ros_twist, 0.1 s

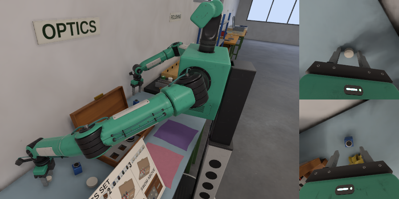R 553 -390 130, 1 0 -100, -34 -94 -1, 68. L 678 475 12, 0 -1 -100, 42 -91 1, 54. Base. Camera 46 898 829, 25 -84 -48, -95 -32 6

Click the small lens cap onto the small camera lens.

right_twist: {linear: {x: 0.000, y: 0.000, z: 0.000}, angular: {x: 0.00, y: 0.00, z: 0.00}}
right_gripper: {position: 0.068}
left_twist: {linear: {x: 0.010, y: 0.001, z: 0.000}, angular: {x: 0.00, y: 0.00, z: 0.00}}
left_gripper: {position: 0.014}
cmd_vel: {linear: {x: 0.000, y: 0.000}, angular: {z: 0.00}}
